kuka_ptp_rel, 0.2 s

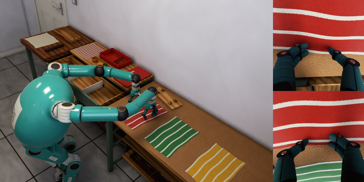R joints 107 47 -67 56 86 -91 19, 669 -205 826, 1 1 -100, 98 22 1, 55, tips 0 -36 146, 12 35 147, -12 35 147. L joints 112 19 -62 47 77 -93 65, 625 -34 826, 2 -2 -100, -97 -25 -1, 54, tips 0 36 146, 12 -35 147, -12 -35 146. Torso joints 369. Base. Camera 16 -1370 2082, 33 72 -61, 92 -38 5

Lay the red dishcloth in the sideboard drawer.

R: PTP_REL {A1 -0.69, A2 -0.26, A3 0.00, A4 -0.17, A5 -0.35, A6 0.67, A7 -0.11}
R: GRIP(55.1)
L: PTP_REL {A1 -0.66, A2 -0.24, A3 -0.13, A4 -0.27, A5 -0.36, A6 0.60, A7 -0.45}
L: GRIP(54.6)
